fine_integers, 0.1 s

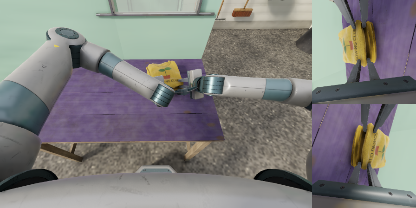R 610 -143 86, 65 27 -71, 70 17 70, 24. L 578 -9 87, 70 6 -71, -70 -17 -70, 24. Base. Head 0 58. Camera 125 -2 651, 53 0 -85, 0 -100 0
60972,-14315,8575,15602,20777,9112,2401,57768,-876,8666,-19336,15873,-7292,2360,0,0,0,-1,10107

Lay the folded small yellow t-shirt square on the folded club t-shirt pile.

60872,-14303,8664,15583,20784,9090,2401,57568,-862,8770,-19359,15866,-7302,2360,-2,18,-2,4,10105
